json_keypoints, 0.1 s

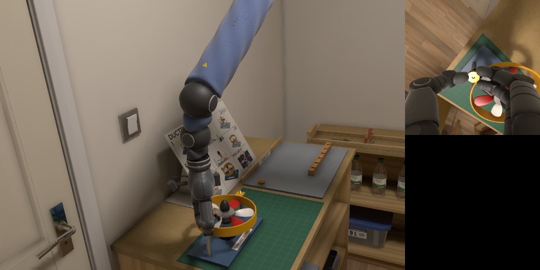R 768 34 106, -3 3 -100, 52 -85 -4, 14, tips 0 -19 158, 15 16 160, -15 19 160. Base. Camera 359 820 705, 42 -84 -35, -91 -41 -10
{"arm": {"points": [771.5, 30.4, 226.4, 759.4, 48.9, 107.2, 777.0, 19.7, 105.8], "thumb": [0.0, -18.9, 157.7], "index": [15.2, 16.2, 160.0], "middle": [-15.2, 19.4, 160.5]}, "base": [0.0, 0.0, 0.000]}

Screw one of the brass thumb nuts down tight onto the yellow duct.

{"arm": {"points": [769.3, 29.3, 225.1, 767.9, 45.0, 105.7, 769.2, 25.0, 104.8], "thumb": [0.0, -6.4, 150.7], "index": [15.2, 4.7, 154.0], "middle": [-15.2, 4.9, 153.5]}}
